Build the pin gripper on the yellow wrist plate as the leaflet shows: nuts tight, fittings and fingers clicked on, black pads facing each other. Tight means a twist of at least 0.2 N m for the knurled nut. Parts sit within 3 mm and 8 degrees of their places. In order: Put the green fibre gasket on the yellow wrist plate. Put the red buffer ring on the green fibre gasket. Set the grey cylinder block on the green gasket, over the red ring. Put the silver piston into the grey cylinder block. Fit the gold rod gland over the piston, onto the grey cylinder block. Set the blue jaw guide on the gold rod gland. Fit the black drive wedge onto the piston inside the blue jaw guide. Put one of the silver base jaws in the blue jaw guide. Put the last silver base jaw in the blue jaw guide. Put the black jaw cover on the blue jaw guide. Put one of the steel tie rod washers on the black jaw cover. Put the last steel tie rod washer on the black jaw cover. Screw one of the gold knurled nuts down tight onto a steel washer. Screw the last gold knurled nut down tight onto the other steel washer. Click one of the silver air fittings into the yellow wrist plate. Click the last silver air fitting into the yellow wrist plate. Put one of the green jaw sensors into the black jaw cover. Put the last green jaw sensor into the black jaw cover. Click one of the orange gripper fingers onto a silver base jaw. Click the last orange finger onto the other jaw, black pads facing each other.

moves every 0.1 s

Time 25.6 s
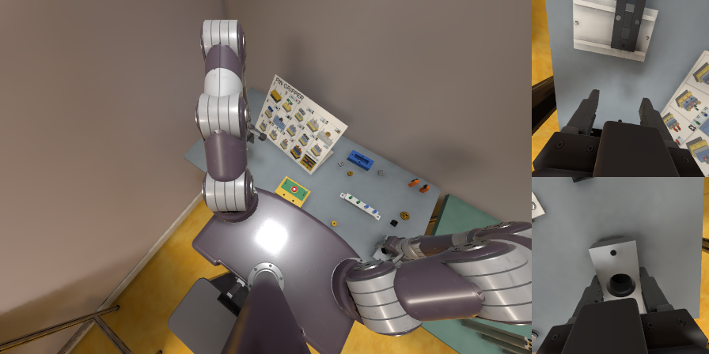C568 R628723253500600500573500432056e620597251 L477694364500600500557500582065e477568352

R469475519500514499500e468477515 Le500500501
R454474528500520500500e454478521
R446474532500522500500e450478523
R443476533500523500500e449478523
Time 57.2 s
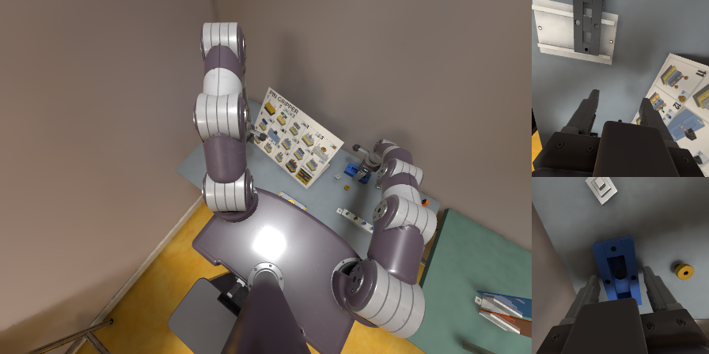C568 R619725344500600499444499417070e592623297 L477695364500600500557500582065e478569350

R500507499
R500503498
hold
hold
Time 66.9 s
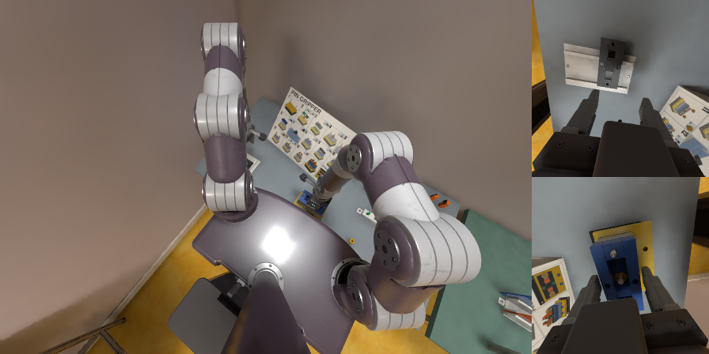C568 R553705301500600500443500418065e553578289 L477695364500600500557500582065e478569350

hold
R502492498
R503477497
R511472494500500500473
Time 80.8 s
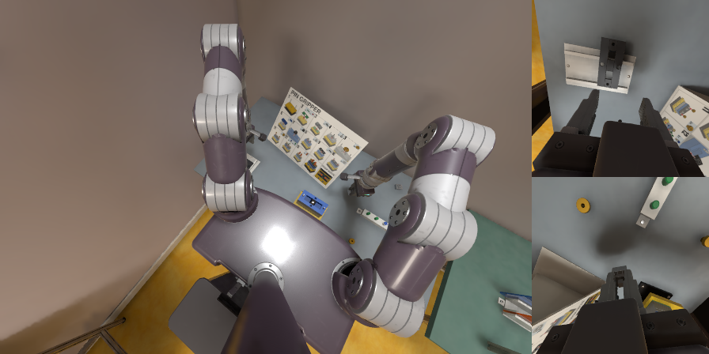C568 R594701310501600501496501400014e586575295 L477695364500600500557500582065e478569349

R441475468500529501500
R441476472499527501500
R446481479499523501500e453481496
R453489488499519501500e460490498
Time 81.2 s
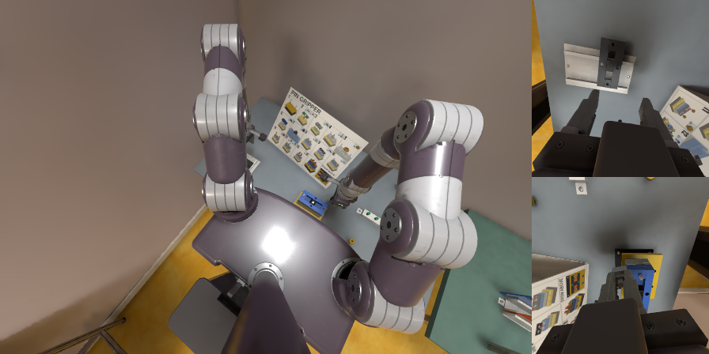C568 R569691298501600501457501410014e567564293 L477695364500600500557500582065e478569350

R466503494499514501500
R479514496500509501500
R490511498501505501500
R497503499
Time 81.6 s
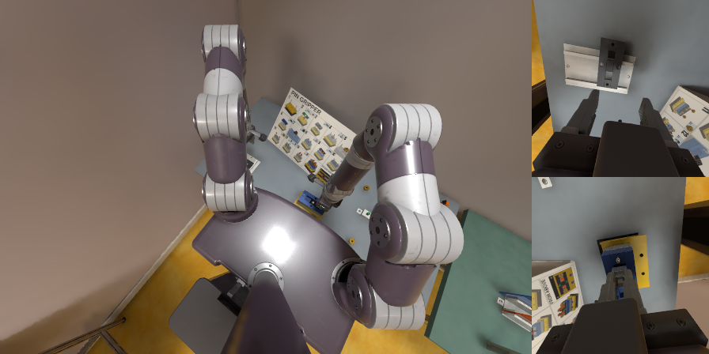C568 R559695296501600500443500418014e557567295 L477696364500600500557500582065e478570350

hold
hold
hold
hold
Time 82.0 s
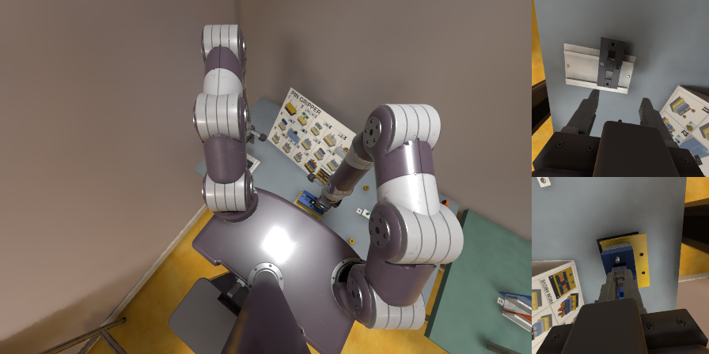C568 R558695297500600500443500418014e557567295 L477695364500600500557500582065e478570350

hold
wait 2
R499501499
R499504499
R500506499
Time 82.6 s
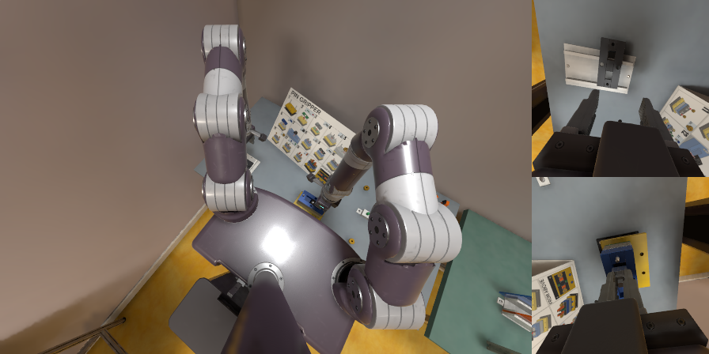C568 R558696297500600500443500418014e557568296 L477695364500600500557500582065e478570350

R500507499
R501507498
R501508498
R501508498
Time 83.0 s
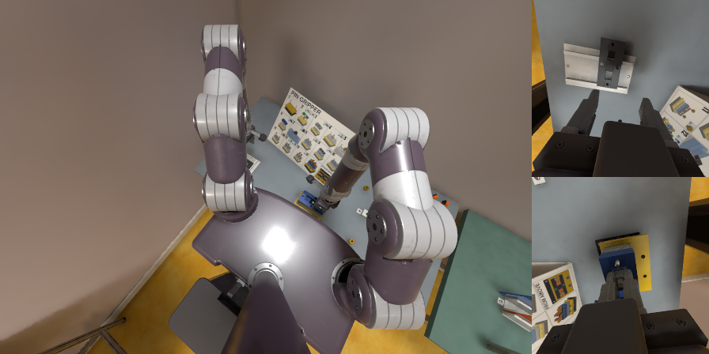C568 R558700297500600500443500418014e557572297 L477695364500600500557500582065e478570350

R501506498
hold
hold
hold
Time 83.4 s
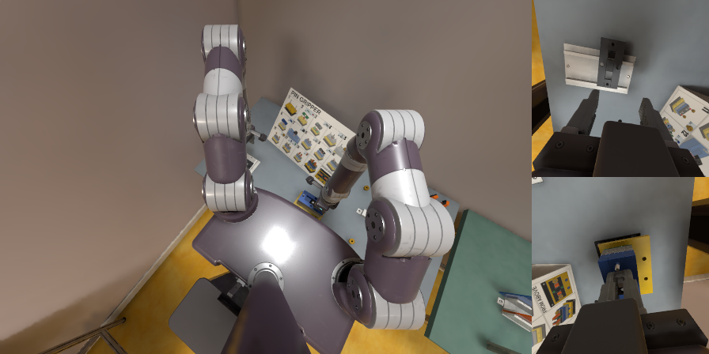C568 R558702297500600500443500418014e557574298 L477695364500600500557500582065e478570350

R500500499500500500511
hold
hold
hold
R501497498
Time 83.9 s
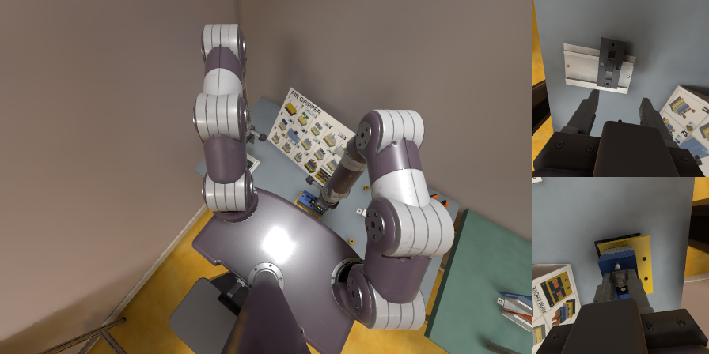C568 R558702297500600500443500418025e557574298 L477695364500600500557500582065e478570350

R501488498
R500480498
R500483499
R500490499
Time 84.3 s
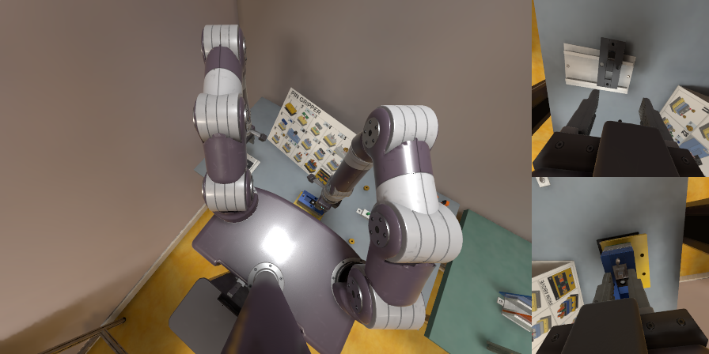C568 R558696297500600500443500418025e557568295 L477695364500600500557500582065e478570350

hold
hold
hold
hold
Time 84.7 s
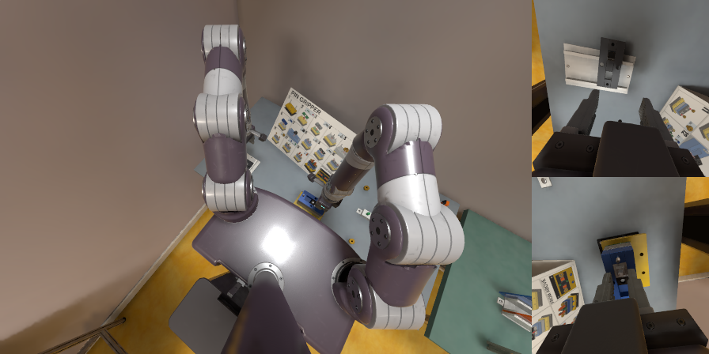C568 R558695297500600500443500418025e557567295 L477695364500600500557500582065e478570350

hold
B507494500
B518483499
B526475498
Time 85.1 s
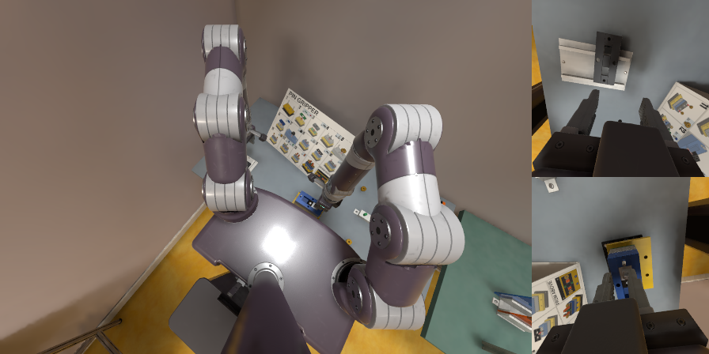C568 R561694297501600500443501418025e559567295 L479695364501600500557499582065e480569350

B528473498
B524477498
B513488499
hold
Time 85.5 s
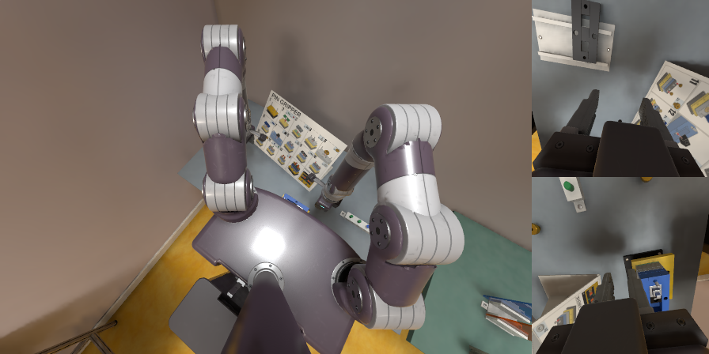C568 R556696296499600500443499418025e552567294 L475695363499600500557501582065e473570349

hold
hold
hold
hold
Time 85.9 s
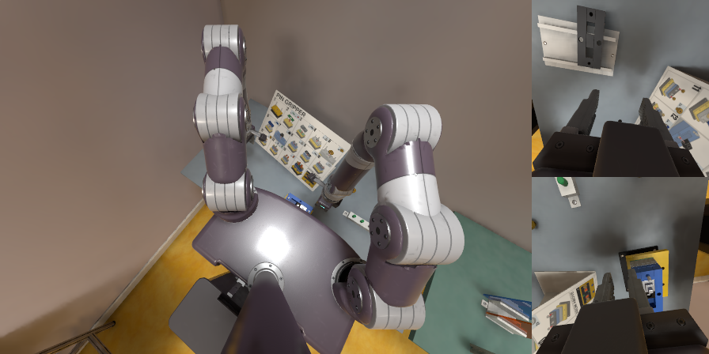C568 R559695297501600500443500418025e559567295 L478695364500600500557500582065e480570350

hold
hold
hold
hold
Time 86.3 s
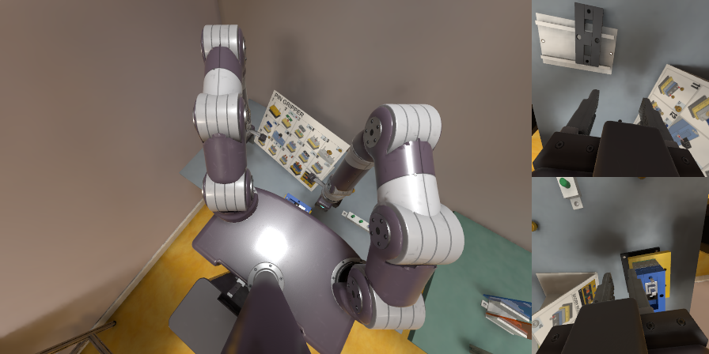C568 R558695297500600500443500418025e557567295 L477695364500600500557500582065e478570350

R517503504500498500505
R539508511500495500500
R555512515500493500500
R563514518500492500500
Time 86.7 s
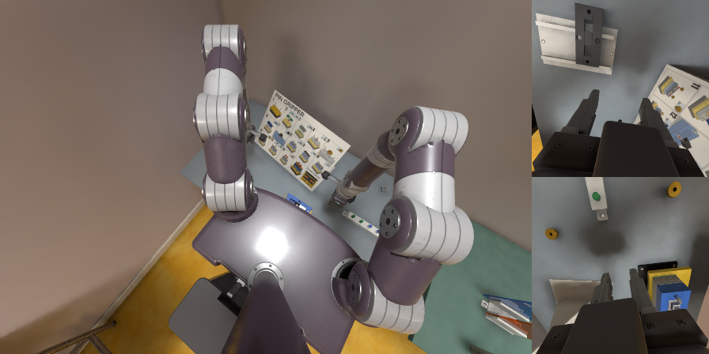C568 R576699302500600500450499413030e571571296 L477695364500600500557500582065e478570350

R566515519501491500500
R567515518501491499500
R567514518501491499500
R569514519500491499500
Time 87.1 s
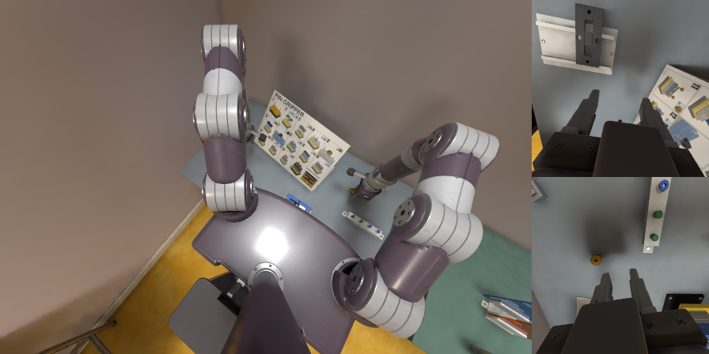C568 R606706311499600500463500407030e592580294 L477695364500600500557500582065e478570350

R570514520500491499500
R569514519501491499500
R569515519501491499500
R566514519500491498500
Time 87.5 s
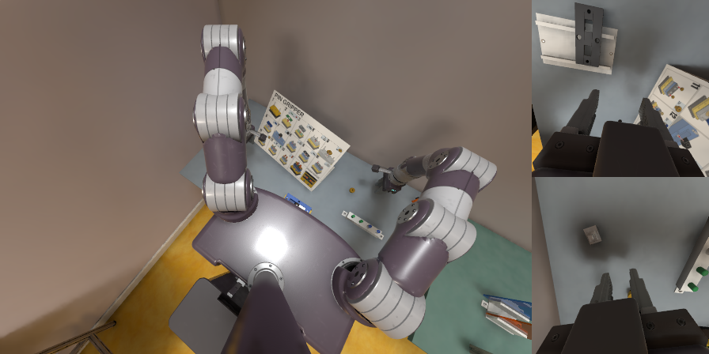C568 R635713319499600500476499403030e607596290 L477695364500600500557500582065e477569350

R554511515500493498500
R539508510501495499500
R521504506
R507500501
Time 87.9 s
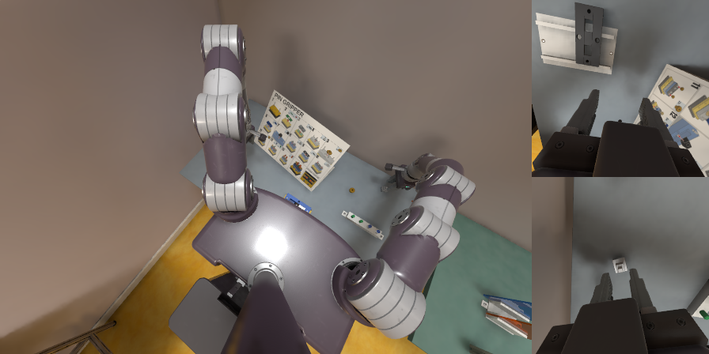C568 R649717323499600500482499402030e612613287 L477695364500600500557500582065e477569350

hold
hold
R500507499500498499500
R500515499500497499500
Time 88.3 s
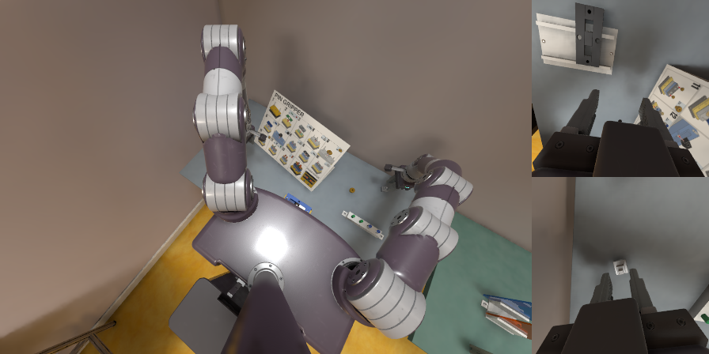C568 R650719323500600500483500401030e612614287 L477695364500600500557500582065e478569350

R499518499500498500500
R500516499
R500512498501499500500
R500508498
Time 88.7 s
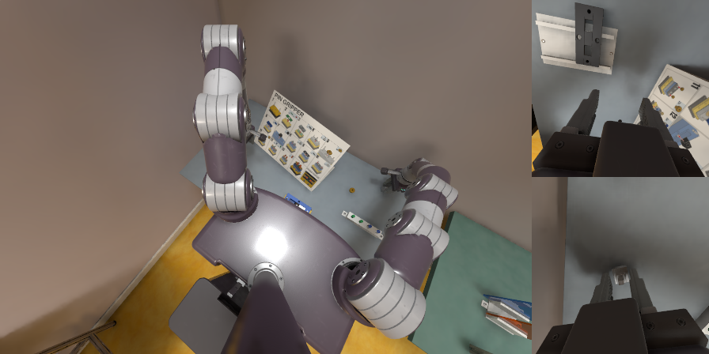C568 R650726323500600500485500401030e611623285 L477695364500600500557500582065e477570350

R499504499
hold
hold
R500499499500500500470
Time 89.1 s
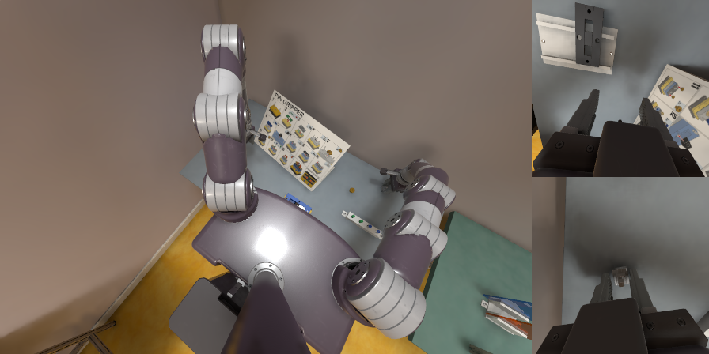C568 R649726323500600500485500401030e611625285 L477695364500600500557500582065e477569350

hold
R499499498
hold
hold
hold
